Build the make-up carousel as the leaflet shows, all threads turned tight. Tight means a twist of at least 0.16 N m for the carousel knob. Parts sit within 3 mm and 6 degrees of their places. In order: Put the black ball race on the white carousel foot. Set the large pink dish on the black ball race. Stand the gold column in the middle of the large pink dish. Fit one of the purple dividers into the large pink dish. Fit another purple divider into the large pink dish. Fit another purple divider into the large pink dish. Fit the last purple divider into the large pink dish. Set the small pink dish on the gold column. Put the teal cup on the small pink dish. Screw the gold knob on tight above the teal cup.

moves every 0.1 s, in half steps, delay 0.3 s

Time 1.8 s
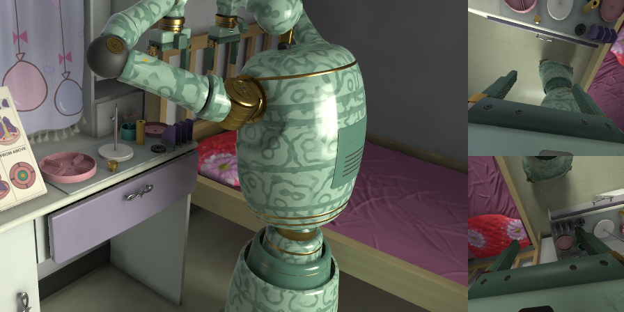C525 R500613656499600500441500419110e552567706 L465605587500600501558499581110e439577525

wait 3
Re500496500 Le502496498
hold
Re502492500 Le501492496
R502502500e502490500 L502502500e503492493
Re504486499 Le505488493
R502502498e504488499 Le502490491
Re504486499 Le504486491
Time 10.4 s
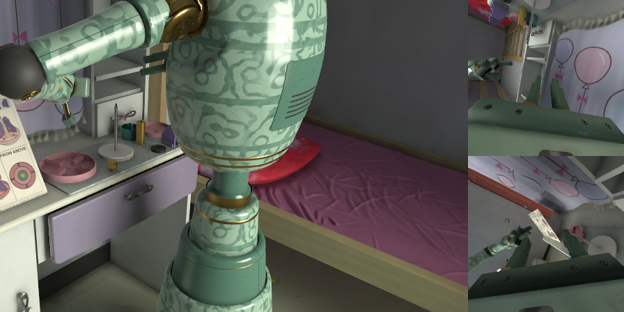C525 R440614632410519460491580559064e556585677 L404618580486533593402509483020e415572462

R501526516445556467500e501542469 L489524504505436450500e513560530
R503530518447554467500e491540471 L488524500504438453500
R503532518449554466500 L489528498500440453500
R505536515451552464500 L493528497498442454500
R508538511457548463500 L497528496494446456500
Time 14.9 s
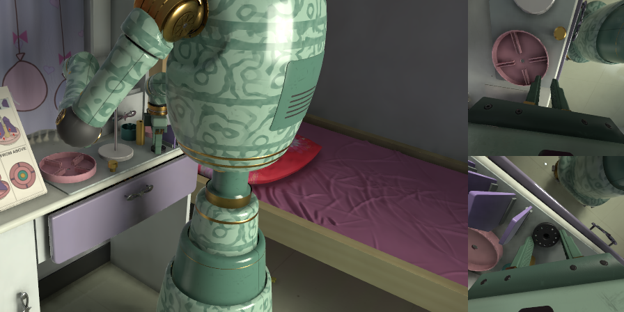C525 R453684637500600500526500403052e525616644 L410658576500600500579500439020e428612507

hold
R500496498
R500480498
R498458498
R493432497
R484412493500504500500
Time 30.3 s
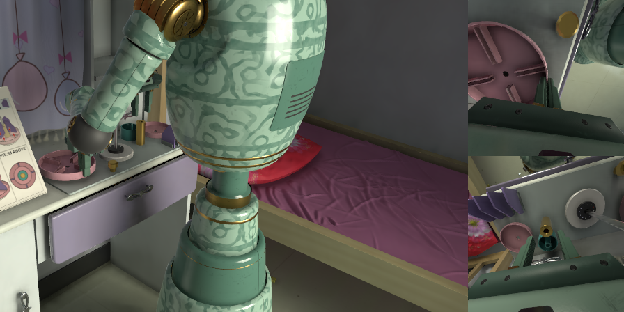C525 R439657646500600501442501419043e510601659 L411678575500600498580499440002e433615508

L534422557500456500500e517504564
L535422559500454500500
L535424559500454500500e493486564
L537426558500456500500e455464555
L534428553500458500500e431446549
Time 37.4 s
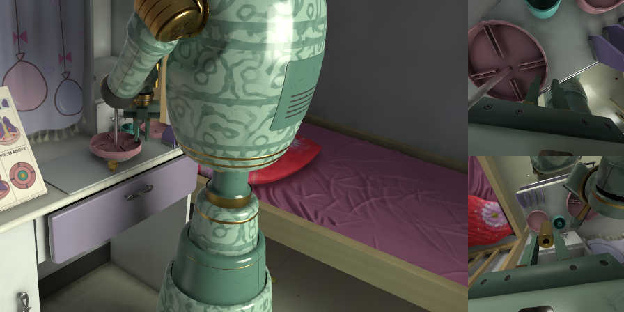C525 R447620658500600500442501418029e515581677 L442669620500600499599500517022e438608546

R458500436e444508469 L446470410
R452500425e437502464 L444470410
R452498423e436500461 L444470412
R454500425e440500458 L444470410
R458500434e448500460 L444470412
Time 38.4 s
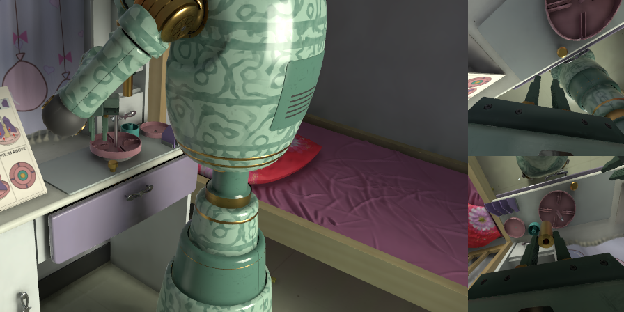C525 R429620630501600501442501418029e491581662 L417652574500600499598500517022e418604501

R502500500
L500500500
L500500500500502500500
hold
hold
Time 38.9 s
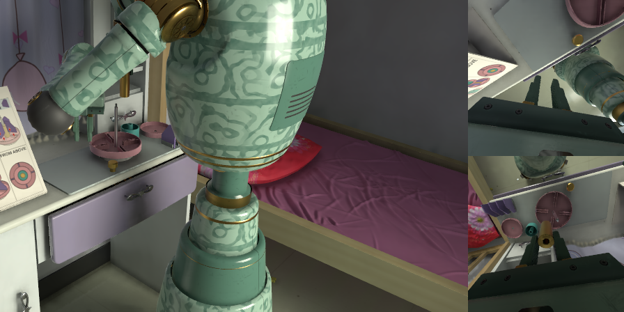C525 R428620629500600501442501418029e491581662 L412650567500600499598500517022e417601496

R494498491
R486498480
R481500471
R480504467
R486510476
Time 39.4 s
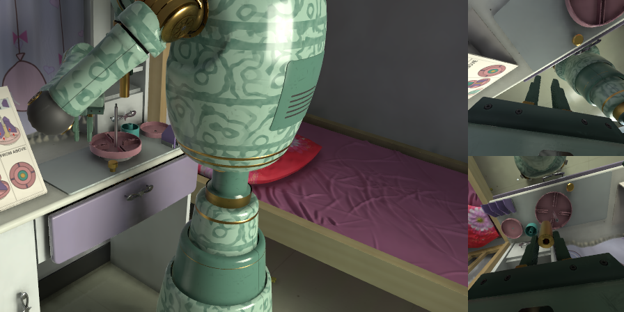C525 R427620627500600501442501418029e489581660 L412650567500600499599500516022e417601496

R492514489
R497518496
R502520500
R502520500e506520491
R500522500
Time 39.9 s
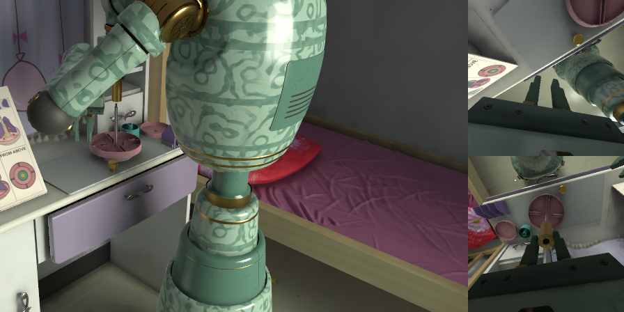C525 R423623622500600501442501418029e486583655 L412650567500600499599500516022e417601496

R500524500
R502530500
R502544500
R500558500
R500566500
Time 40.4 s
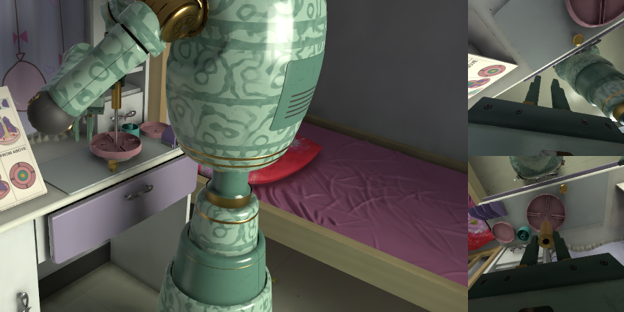C525 R423629622501600501442501418029e488588653 L412650567500600499599500516022e417601496

R500566500
R502566500
R502566502
R500562502
R500554502
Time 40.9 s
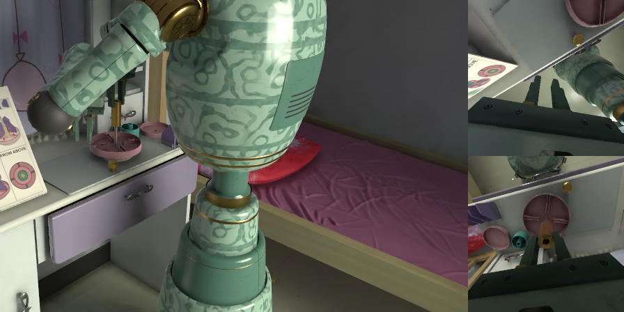C525 R423646622501600501442501418029e491596648 L412650567500600499599500516022e417601496

R502538502
R502524502
R500512502
hold
hold
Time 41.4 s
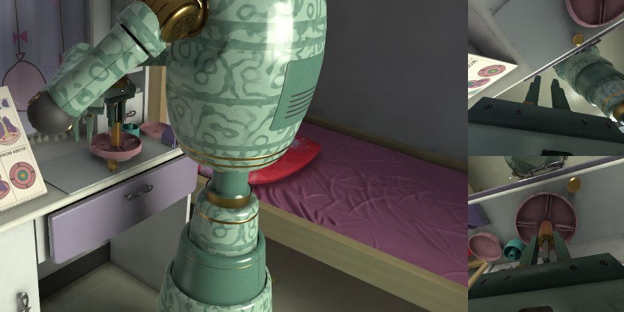C525 R423660622501600501442501418029e492600644 L412650567500600499599500516022e417601496

R502500502500500500517
hold
hold
hold
R502498498
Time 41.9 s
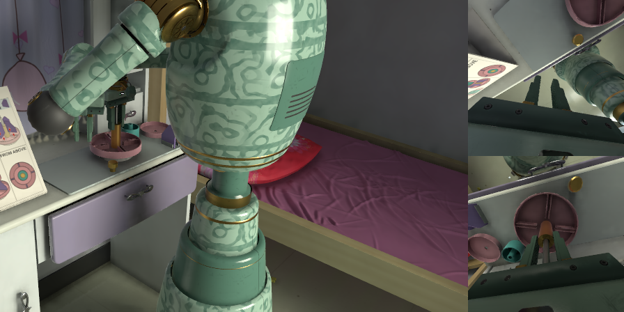C525 R423661622501600501442501418046e492600644 L412650567500600499599500516022e417601496

R514490489
R533482482500500500495
R560482493
R581488510500500500493
R591496533
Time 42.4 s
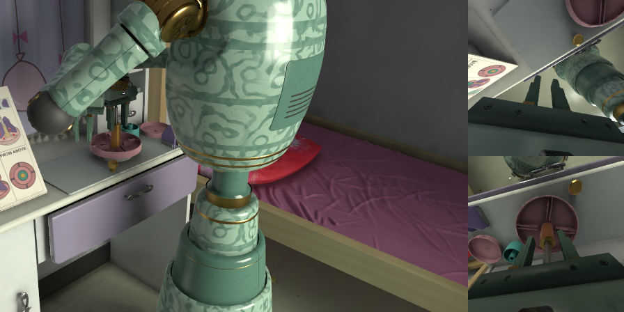C525 R427659620500600501442501418041e495601646 L412650567500600499599500516022e417601496

R592504549500500498493e586510552
R586506564e590504549
R580508571500500498493e588494549
R570506577
R558506575502500500500
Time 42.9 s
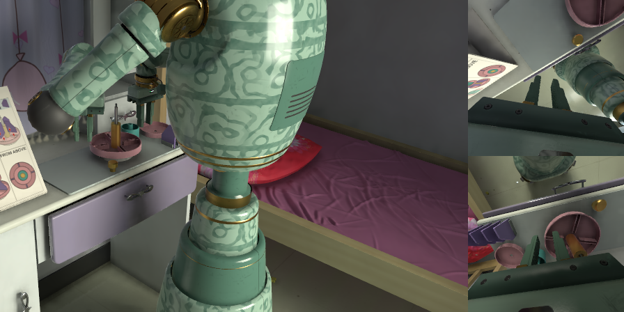C525 R449658630500600501442501418027e516604659 L412650567500600499599500516022e417601496

R541504560
R525504540
R512502520
R503500506500500498497
hold
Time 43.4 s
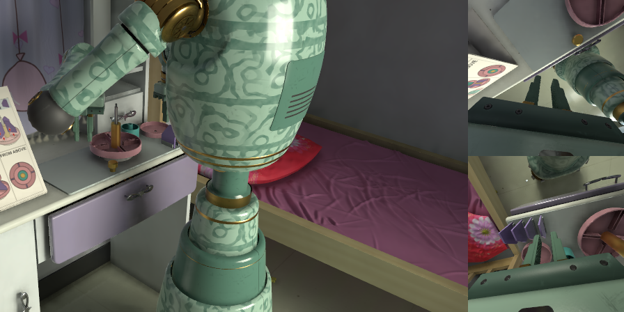C525 R462660647500600501442501418020e532600668 L412650567500600499599500516022e417601496

R500500500500500500500
hold
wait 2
R502512498
R502526498
R500536498
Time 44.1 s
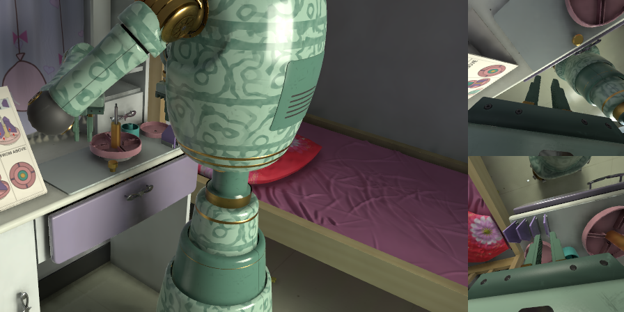C525 R463660648500600501442501418017e532599668 L412650567500600499599500516022e417601496

R500538498
R500532498
R502524500
R500512500
hold
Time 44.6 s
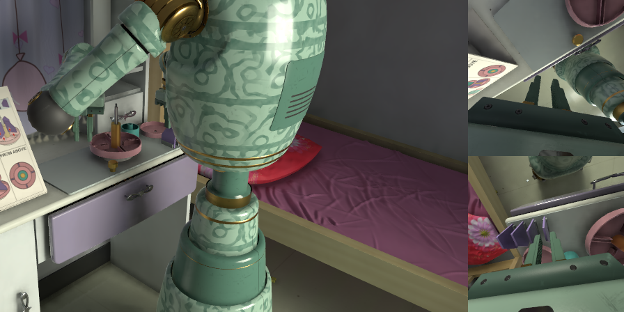C525 R463668647501600501442501418017e532603665 L412650567500600499599500516022e417601496

R500498500
R502498500500500500483
hold
hold
hold
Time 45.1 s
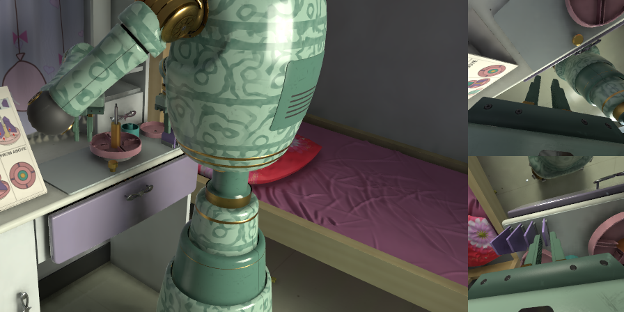C525 R463671647501600501442501418017e532603665 L412650567500600499599500516022e417601496

R500496500
R500480500
R496462501
R477446498500506500500
R454440494500510500500
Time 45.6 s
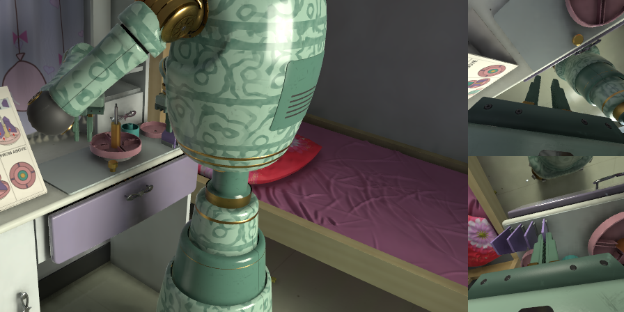C525 R463669647501600501442501418003e532603665 L412650567500600499599500516022e417601496

R425456491500514500500
R406476488500518500500
R400484485500520500500
R399486479500522502500
R403486468500520502500
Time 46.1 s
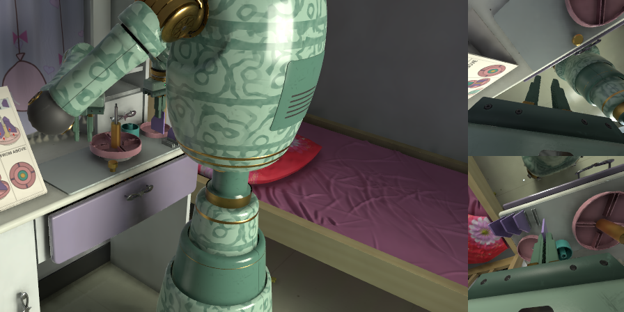C525 R448657645501600501434501425003e518600664 L412650567500600499599500516022e417601496

R408486459500518502500
R415490454500518502500
R427498454500518502500
R453512466500512502500
R478522481
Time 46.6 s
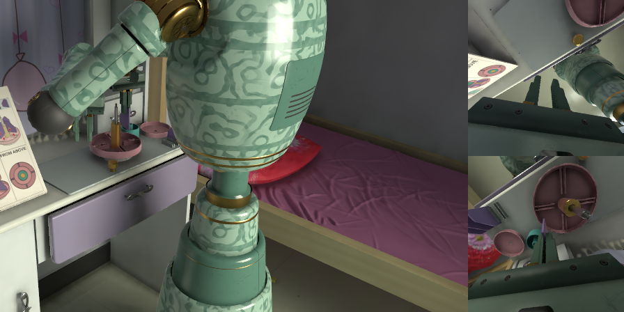C525 R423654637501600501422501438003e494596651 L412650567500600499599500516022e417601496

R493518495
hold
hold
hold
R505504493
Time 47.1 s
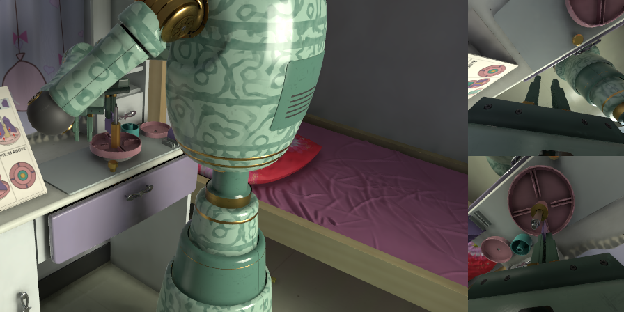C525 R416657632500600501418501442003e487595644 L412650567500600499599500516022e417601496

R510508488
R508512490502498500500
R505514495
R502514498500500500500
R500512500
hold
